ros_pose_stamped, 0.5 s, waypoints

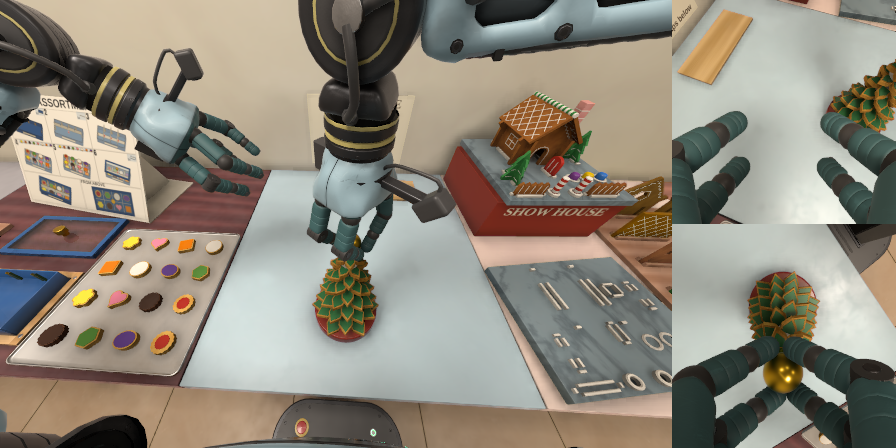R 316 -4 230, -1 0 -100, -76 65 1, 2, tips 19 -11 130, 19 7 129, -19 9 129, -19 -6 128. L 425 161 265, 24 -65 -72, -94 -35 0, 48, tips 19 32 131, 19 -33 131, -19 -33 131, -19 33 131. Base. Head 3 47. Camera 132 6 461, 68 3 -73, 5 -100 0
right_pose: {position: {x: 0.3163, y: -0.0036, z: 0.2298}, orientation: {x: 0.420, y: -0.907, z: -0.002, w: 0.002}}
right_gripper: {position: 0.0016}
right_thumb: {thumb_x: 0.0188, thumb_y: -0.0106, thumb_z: 0.1299}
right_index: {index_x: 0.0186, index_y: 0.0072, index_z: 0.1291}
right_middle: {middle_x: -0.0186, middle_y: 0.0095, middle_z: 0.1293}
right_ring: {ring_x: -0.0186, ring_y: -0.0062, ring_z: 0.1279}
left_pose: {position: {x: 0.4253, y: 0.1614, z: 0.2646}, orientation: {x: 0.760, y: -0.530, z: 0.307, w: 0.215}}
left_gripper: {position: 0.0484}
left_thumb: {thumb_x: 0.0186, thumb_y: 0.0321, thumb_z: 0.1309}
left_index: {index_x: 0.0186, index_y: -0.0325, index_z: 0.1312}
left_middle: {middle_x: -0.0186, middle_y: -0.0331, middle_z: 0.1314}
left_ring: {ring_x: -0.0186, ring_y: 0.0327, ring_z: 0.1313}
base: {forward: 0.0000, left: 0.0000, turn_left: 0.000}
head: {pan: 0.052, tilt: 0.820}

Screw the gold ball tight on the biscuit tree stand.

right_pose: {position: {x: 0.3179, y: -0.0086, z: 0.2521}, orientation: {x: 0.434, y: -0.901, z: -0.002, w: 0.002}}
right_gripper: {position: 0.0410}
right_thumb: {thumb_x: 0.0188, thumb_y: -0.0288, thumb_z: 0.1307}
right_index: {index_x: 0.0186, index_y: 0.0287, index_z: 0.1310}
right_middle: {middle_x: -0.0186, middle_y: 0.0284, middle_z: 0.1308}
right_ring: {ring_x: -0.0186, ring_y: -0.0284, ring_z: 0.1306}
left_pose: {position: {x: 0.4252, y: 0.1610, z: 0.2647}, orientation: {x: 0.761, y: -0.530, z: 0.307, w: 0.215}}
left_gripper: {position: 0.0487}
left_thumb: {thumb_x: 0.0186, thumb_y: 0.0323, thumb_z: 0.1309}
left_index: {index_x: 0.0186, index_y: -0.0328, index_z: 0.1312}
left_middle: {middle_x: -0.0186, middle_y: -0.0330, middle_z: 0.1315}
left_ring: {ring_x: -0.0186, ring_y: 0.0326, ring_z: 0.1314}
base: {forward: -0.0001, left: 0.0000, turn_left: 0.000}
head: {pan: 0.055, tilt: 0.820}
